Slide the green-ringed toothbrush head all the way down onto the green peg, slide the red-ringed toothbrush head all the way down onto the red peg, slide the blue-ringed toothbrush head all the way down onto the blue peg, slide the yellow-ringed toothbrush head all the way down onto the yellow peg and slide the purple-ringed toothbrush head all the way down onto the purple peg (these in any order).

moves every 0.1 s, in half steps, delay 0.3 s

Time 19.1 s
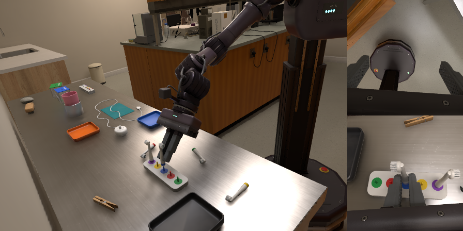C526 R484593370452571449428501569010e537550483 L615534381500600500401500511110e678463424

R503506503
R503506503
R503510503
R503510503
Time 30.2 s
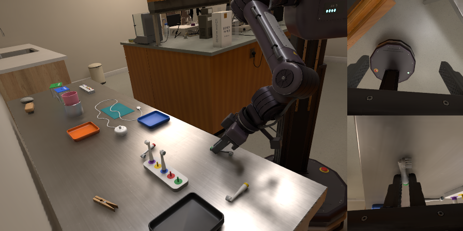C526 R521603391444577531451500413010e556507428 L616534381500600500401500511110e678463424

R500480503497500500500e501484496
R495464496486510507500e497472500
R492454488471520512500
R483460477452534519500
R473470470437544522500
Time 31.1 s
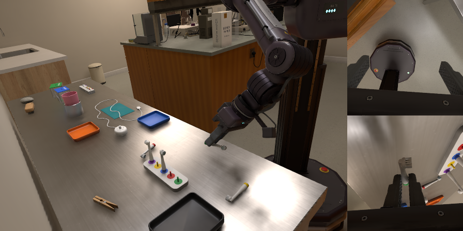C526 R516593385439578516432460439010e549499433 L615533381500600500401500511110e678463424

R471486463422548505500
R472490465422548499500
R470492464421546494500e465526541
R469494463421544491500e466528537
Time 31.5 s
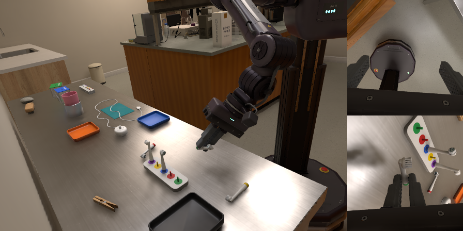C526 R509590376435575496425434499010e543498439 L615534381500600500401500511110e678463424

R466496463421544488500e476526535
R467498461422540484500e478522532
R467506464432534481500e483524523
R470514467445526482500e494530513
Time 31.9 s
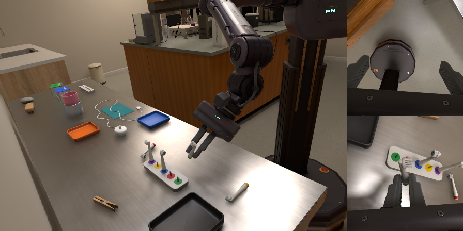C526 R501589367433570476433457560010e535502448 L615534381500600500401500511110e678463424

R481516479468514491500e500530503
R491512492e501522498
R497506500498500499500
hold
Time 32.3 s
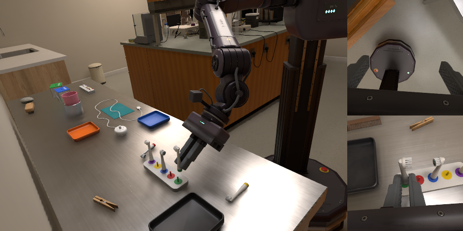C526 R494591359434564461448499586010e531507453 L615534381500600500401500511110e678463424

hold
R504500501
R503504500
R502506501
R503508503
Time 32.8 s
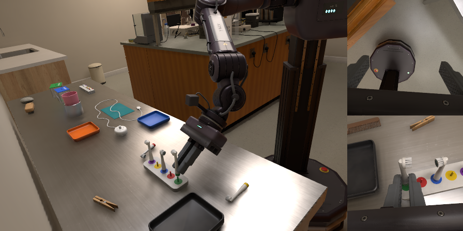C526 R493593359434563460449501586010e531509454 L615534381500600500401500511110e678463424

R503510503
R505512504
R503508503
R503508503
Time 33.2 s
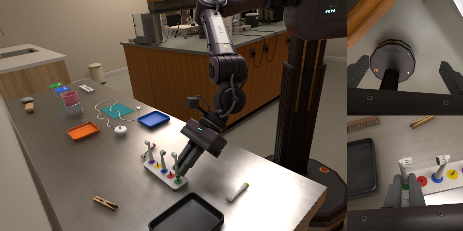C526 R493594358434563460449501586010e531510453 L615534381500600500401500511110e678463424

R502508501
R502504501
R503502503
hold
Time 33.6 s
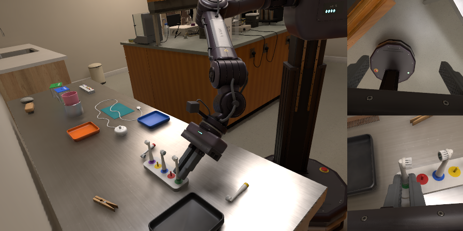C526 R493597359434563460449501586010e532511453 L615534381500600500401500511110e678463424

hold
R503502503500500500514
R503502503500500500506
hold
hold
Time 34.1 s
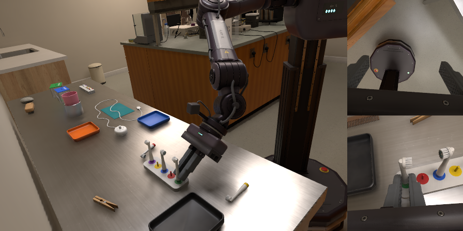C526 R493598358434563459449501586010e532512452 L615534381500600500401500511110e678463424

hold
hold
hold
hold
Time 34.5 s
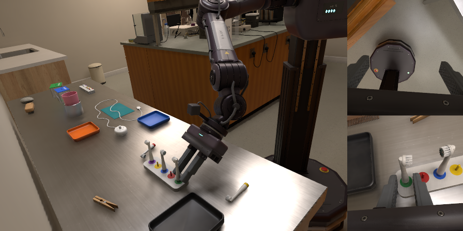C526 R493599358434563459449501586024e532512452 L615534381500600500401500511110e678463424

R505494504
R509488508
R518480513
R528472516
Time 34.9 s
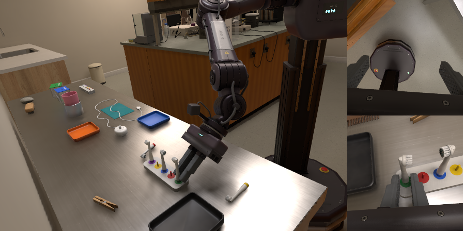C526 R493598358434563459449501586016e532512452 L615534381500600500401500511110e678463424

R541468517504498495514
R555466510511496491500e502482494
R569470493516492482500e511482478
R582480478523488473500e524488460
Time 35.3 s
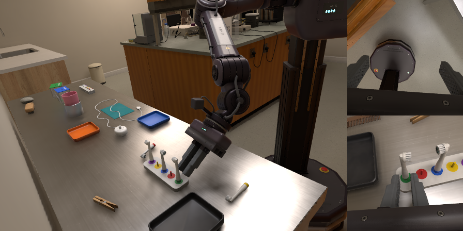C526 R497595360434563459449501586016e531510455 L615534381500600500401500511110e678463424

R586490470529486466500e537490445
R584494463530486465500e546498434
R579504465527484465500e556506432
R574518469524484465500e561508434
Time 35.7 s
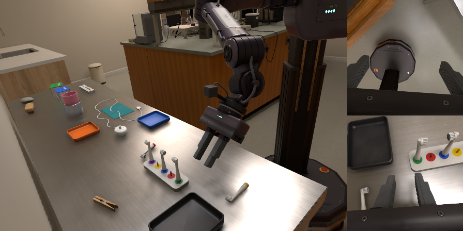C526 R511589359446576464443499582030e532507453 L615534381500600500401500511110e678464424

R554522477516490475500
R529520491508496488500
R510514501503498497500
hold
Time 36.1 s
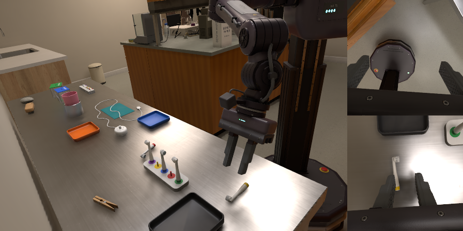C526 R527591351472593476434499575030e542506439 L615534381500600500401500511110e678463424

hold
hold
hold
R502510501
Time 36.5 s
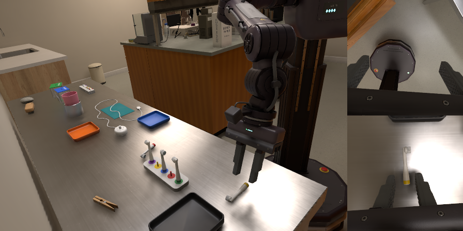C526 R531595350477595480432500573030e546508436 L615534381500600500401500511110e678463424

R502522501
R500530503
R500532503
R502526504
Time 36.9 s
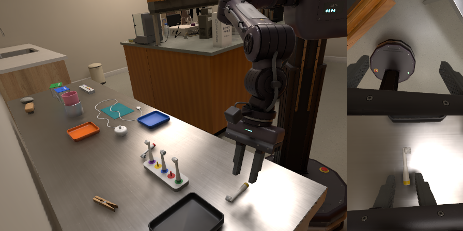C526 R531596349477595479432500573030e547509435 L615534381500600500401500511110e678463424

R503514505
R505504504
hold
hold
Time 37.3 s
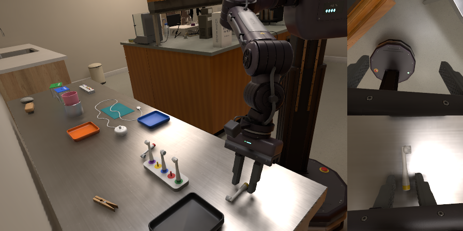C526 R530603349477595480432499573030e548512434 L615534381500600500401500511110e678463424

R502498504500500500470
hold
hold
hold
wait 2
